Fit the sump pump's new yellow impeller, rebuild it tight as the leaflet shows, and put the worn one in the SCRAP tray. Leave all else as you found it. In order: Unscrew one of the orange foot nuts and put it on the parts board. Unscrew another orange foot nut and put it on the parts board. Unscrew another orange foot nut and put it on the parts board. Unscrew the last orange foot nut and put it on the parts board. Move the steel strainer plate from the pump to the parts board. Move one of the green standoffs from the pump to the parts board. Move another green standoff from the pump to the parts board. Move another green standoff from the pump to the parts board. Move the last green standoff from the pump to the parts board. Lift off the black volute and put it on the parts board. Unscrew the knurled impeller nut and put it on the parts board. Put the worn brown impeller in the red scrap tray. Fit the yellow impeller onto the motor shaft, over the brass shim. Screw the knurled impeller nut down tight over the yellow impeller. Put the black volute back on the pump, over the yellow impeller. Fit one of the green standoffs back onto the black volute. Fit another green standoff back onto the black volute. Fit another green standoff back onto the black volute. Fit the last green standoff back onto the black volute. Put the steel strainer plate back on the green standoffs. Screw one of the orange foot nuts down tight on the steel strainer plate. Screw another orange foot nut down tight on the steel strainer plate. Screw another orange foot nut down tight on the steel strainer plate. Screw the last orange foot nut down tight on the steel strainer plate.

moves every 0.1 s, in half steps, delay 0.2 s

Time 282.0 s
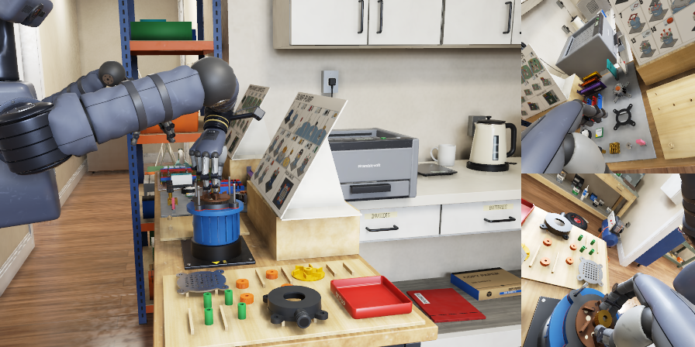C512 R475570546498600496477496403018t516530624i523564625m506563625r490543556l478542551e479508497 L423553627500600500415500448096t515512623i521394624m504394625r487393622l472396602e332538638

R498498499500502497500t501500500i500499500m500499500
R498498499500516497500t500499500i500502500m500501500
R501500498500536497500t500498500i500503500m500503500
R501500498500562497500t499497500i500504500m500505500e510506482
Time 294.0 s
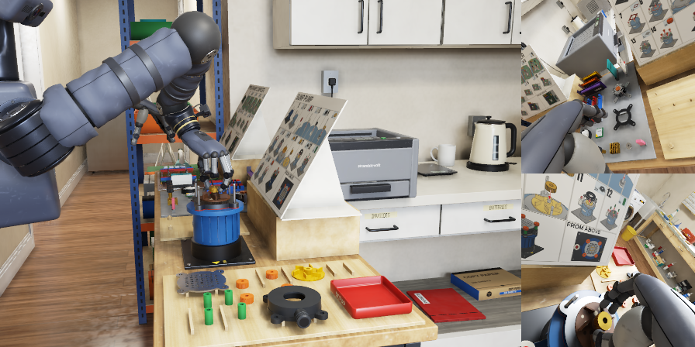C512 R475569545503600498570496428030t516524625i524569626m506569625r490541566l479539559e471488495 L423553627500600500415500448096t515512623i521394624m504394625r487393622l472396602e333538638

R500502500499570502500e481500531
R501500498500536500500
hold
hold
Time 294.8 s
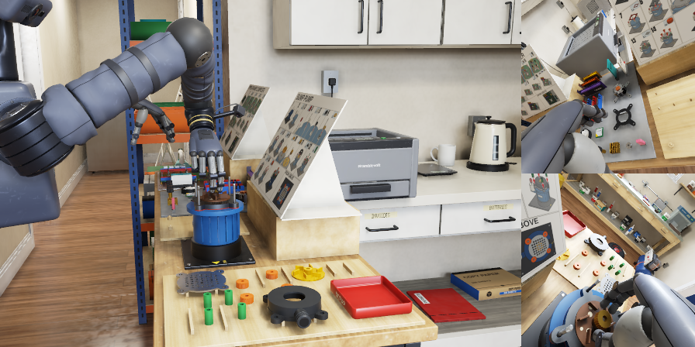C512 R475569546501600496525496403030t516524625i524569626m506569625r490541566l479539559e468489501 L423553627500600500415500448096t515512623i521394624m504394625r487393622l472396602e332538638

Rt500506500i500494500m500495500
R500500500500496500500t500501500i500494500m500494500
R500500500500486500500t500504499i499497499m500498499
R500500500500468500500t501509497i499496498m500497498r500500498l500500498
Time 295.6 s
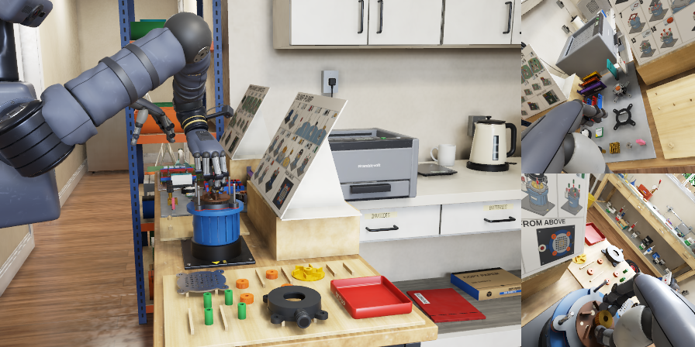C512 R475569546503600497572496431019t515530624i524563625m506564625r490541562l479539556e468485497 L423553627500600500415500448096t515512623i521394624m504394625r487393622l472396602e333538638

R501500498500388500500r500500497l500500498e550518414
R503500500502388501500
R500498500502388501500r500501497l500500498
R500498500501388498500e528512387
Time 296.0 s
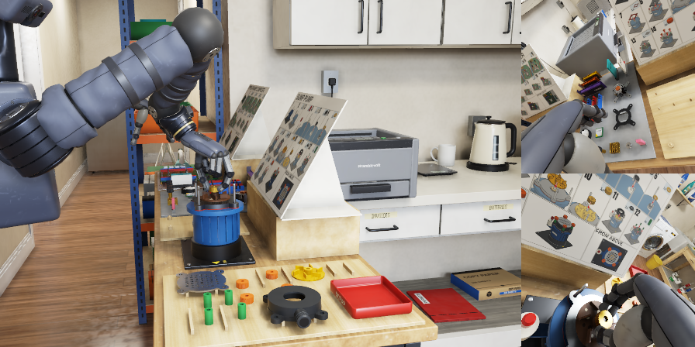C512 R475569546503600500600497498019t515529624i524563625m506563625r490541560l479539554e477487479 L423553627500600500415500448096t515512623i521394624m504394625r487393622l472396602e333538638

R501500498501390498500
R501500498500396500500r499501498l500501498e514528391
R500500500502404501500
R502498501502420501500
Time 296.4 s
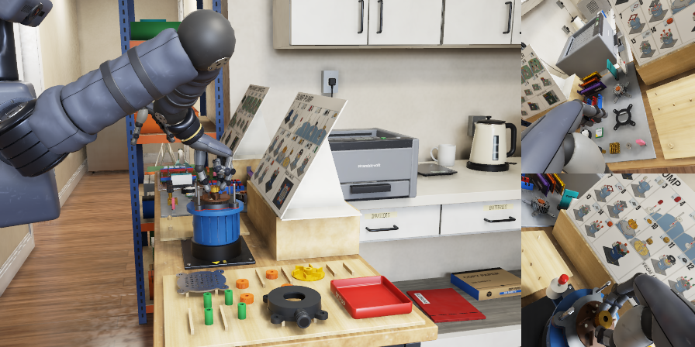C512 R475569545503600502569497573019t515530624i524563625m506564625r490542557l479540552e481492455 L423553627500600500415500448096t515512623i521394624m504394625r487393622l472396602e332538638

R502500501502434501500e498510462
R500500500500440500500
R502498501501440498500e511536478
R502498501503440500500e524572478
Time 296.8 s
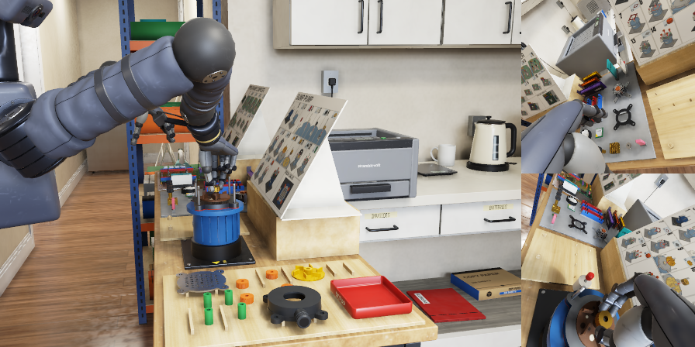C512 R475569545501600503521497598019t515529624i524563625m506564625r490542556l478541551e481495445 L423553627500600500415500448096t515512623i521394624m504394625r487393622l472396602e333538638

R502498501502440501500e529594485
R502500501500438500500t500513497m500496499r500501500l500501500e526594501
R500500503500430500500e523596519
R500498503500416500500e521592544
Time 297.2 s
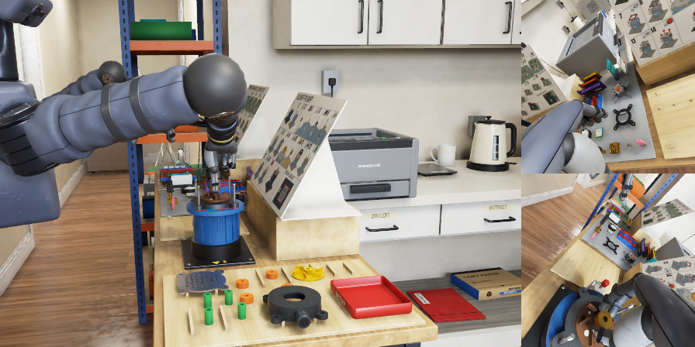C512 R475569545499600504470496595019t515529624i524563625m506563625r490543556l478541551e486513442 L423553627500600500415500448096t515512623i521394624m504394625r487393622l472396602e333538638

R502500501500402500500
R502500501500394500500
R499500502498388499500
R497500503498386499500t499511496e497502615
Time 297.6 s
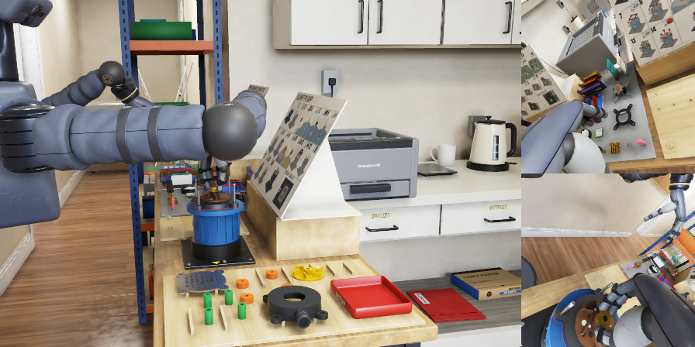C512 R475569545497600503419496558019t516530625i524564625m506564625r490543556l478542551e490527455 L423553627500600500415500448096t515512623i521394624m504394625r487393622l472396602e333538638

R499500502498386499500e490490617
R499500502498384499500e481484609
R497500503498384499500e473460606
R497498503497386497500e464422592
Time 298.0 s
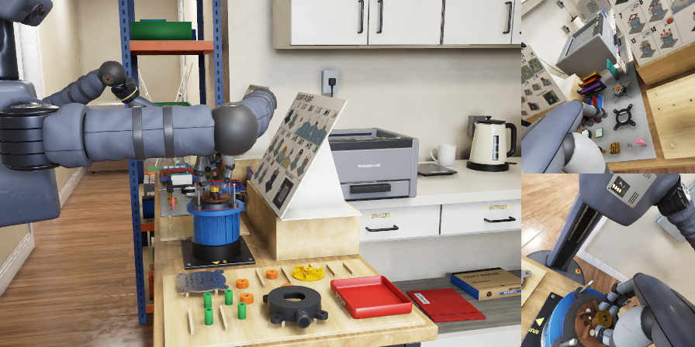C512 R475569546495600501406496466019t515530624i524563625m506564625r490543556l478542551e488526478 L423553627500600500415500448096t515512623i521394624m504394625r487393622l472396602e332537638

R497498500497386497500e460416579
R497498500498386496500e458424562
R497498500498400496500e465440544
R498498499497442497500
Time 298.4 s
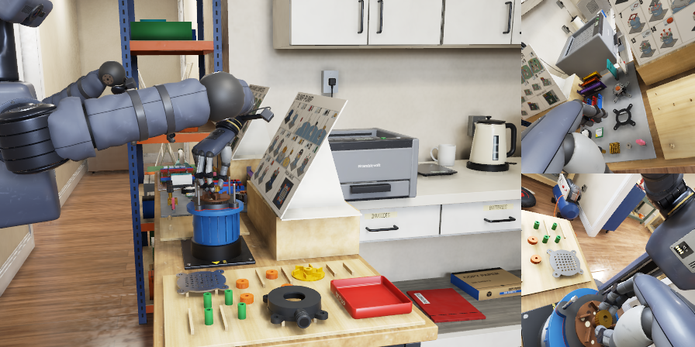C512 R475569546497600498454497411019t515530624i524564625m506564625r490543556l478542551e481511495 L423553627500600500415500448096t515512623i521394624m504394625r487393622l472396602e333538638

hold
hold
hold
Rt498511497m500495498
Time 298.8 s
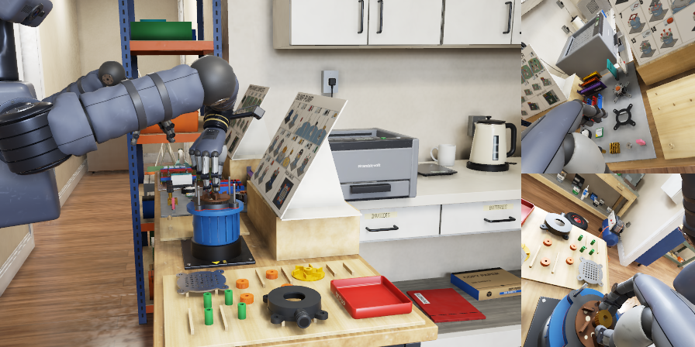C512 R475569546498600496477496403019t515530624i524563625m506564625r490543556l478542551e479507497 L423553627500600500415500448096t515512623i521394624m504394625r487393622l472396602e333538638

Rt498510497m500496498
Rt499504499i499497499m500498499
R500498500500504500500t501500500i500501500m500501500
R500498500500520500500t501498500i500502500m500502500
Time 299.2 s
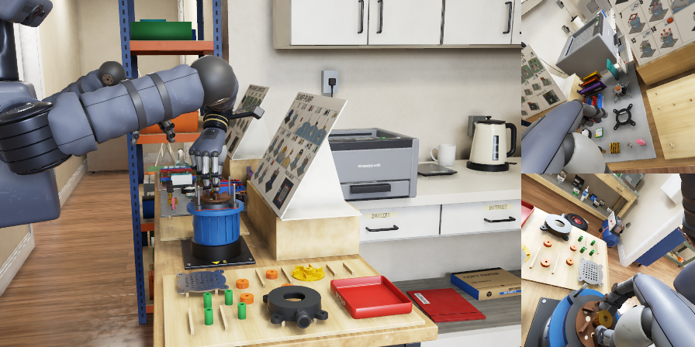C512 R475569546499600496477496403019t514529624i524563625m507564625r490543556l478542551e479507497 L423553627500600500415500448096t515512623i521394624m504394625r487393622l472396602e332538638

R500500500500540500500t501497500i500503500m500503500e504502493
R501500498500568500500t500496500i500504500m500504500
R501500498500594500500t500498500m500503500e520508461
R501500498500608500500t500499500i500502500m500502500r500499502l500499502
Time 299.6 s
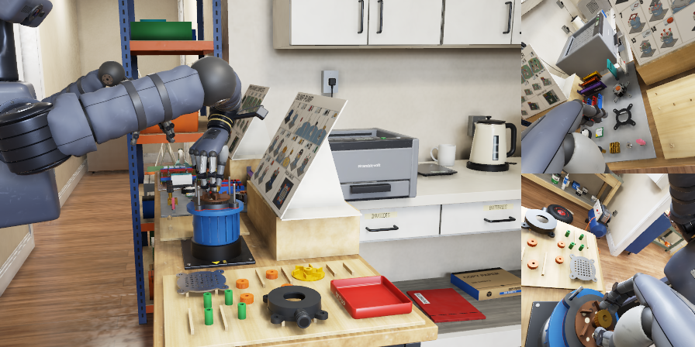C512 R475569546498600497441496419027t515525624i524568625m507568625r490543556l478542551e480508495 L423553627500600500415500448096t515512623i521394624m504394625r487393622l472396602e333538638

R501498498500612500500i500501500r500497504l501498503e528500424
R500500497500612500500t500499500r500498506l501498506
R500498497500614500500r500499503l500500504e532528388
R500498497503614500500r500500502l500500503
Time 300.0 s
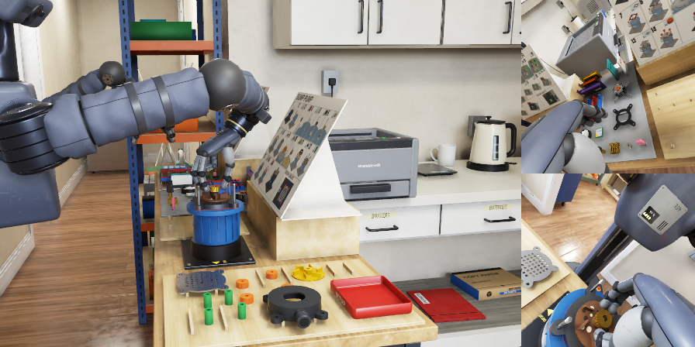C512 R475569546497600498402496480029t515525624i524569625m507569625r490540560l478540555e485509480 L423553627500600500415500448096t515512623i521394624m504394625r487393622l472396602e333538638

R503500497503612500500r500500502e509498382
R500498497503612500500l501500502e494472393
R497498500503612500500r500500502
R497498500503602500500r500500502l501500501e476444430
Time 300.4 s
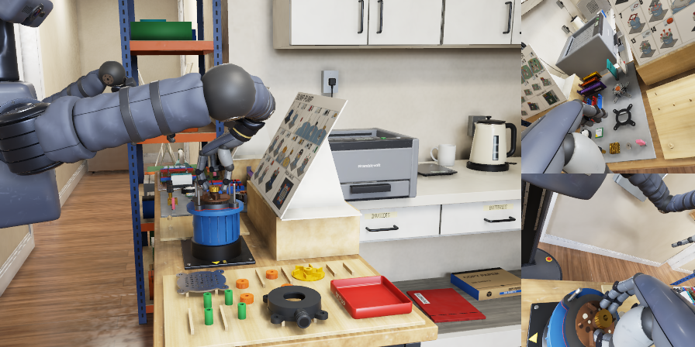C512 R475569545497600502428497570030t515524624i524569625m507569625r490540564l478540558e488509456 L423553627500600500415500448096t515512623i521394624m504394625r487393622l472396602e333538638

R498498499503586500500r500500502l500499501
R497498500501576498500e459406489
R497500500500562500500
R497498500500544500500
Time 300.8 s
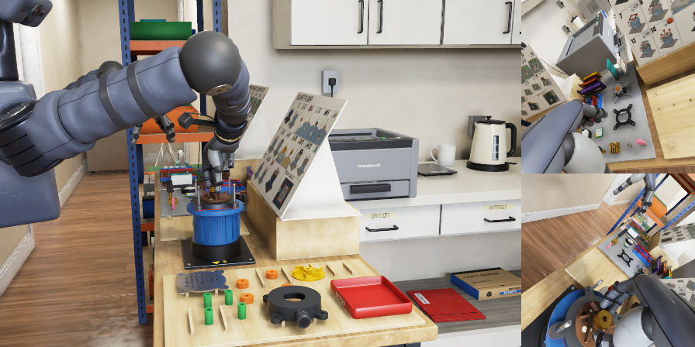C512 R475569546499600503478496598030t515524624i524569625m507569625r490540566l478539560e481494447 L423553627500600500415500448096t515512623i521394624m504394625r487393622l472396602e332538638

R499500502500532500500
R501500498500530500500e455434538
R501500498500530500500e467454527
R498500499500530500500e483476514
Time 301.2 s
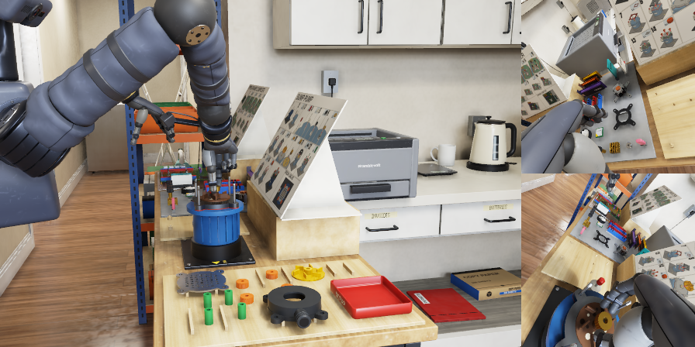C512 R475569546500600504507496600030t515524624i524569625m507569625r490540566l478539560e472478454 L423553627500600500415500448096t515512623i521394624m504394625r487393622l472396602e333538638

R498500499500530500500e494492508
R498500499498538499500e514516493
R499500502500558500500e537548487
R503498503501574498500e541552501
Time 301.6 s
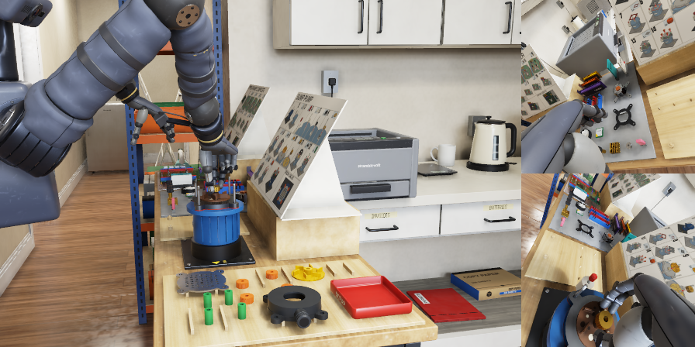C512 R474569545501600503537497593030t515524624i524569625m507569625r490540566l478539560e471476455 L423553627500600500415500448096t515512623i521394624m504394625r487393622l472396602e333538638

R504498501500584500500
R500500503500598500500e490486586
R497500503500610500500
R497500503498614499500e466478621
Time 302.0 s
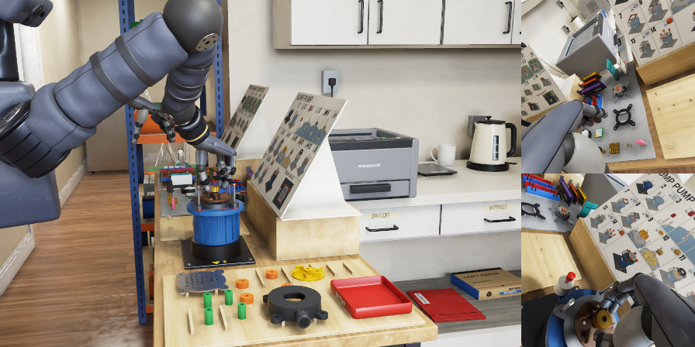C512 R475569545503600502582496558030t515524624i524569625m507569625r490540566l478539560e475481463 L423553627500600500415500448096t515512623i521394624m504394625r487393622l472396602e333538638

R499500502497614500500
R500500500500614500500e503544592
R498502499499612502500
R500506497497612503500
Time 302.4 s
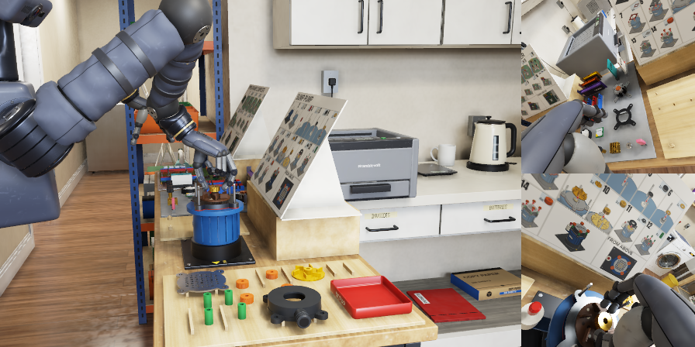C512 R475568546505600500597496475030t515524624i524569625m507569625r490540566l478539560e472483486 L423553627500600500415500448096t515512623i521394624m504394625r487393622l472396602e333538638

R497502500499612502500e483524564
R496500502499608502500
R499500502499590502500e482508537
R501502498499550502500
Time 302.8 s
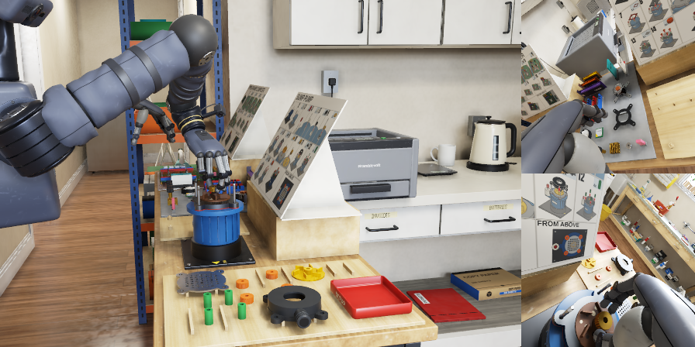C512 R475569546502600497546496411030t515524624i524569625m507569625r490540566l478539560e470490498 L423553627500600500415500448096t515512623i521394624m504394625r487393622l472396602e333538638

hold
hold
hold
Rt500504501i500495500m500495500
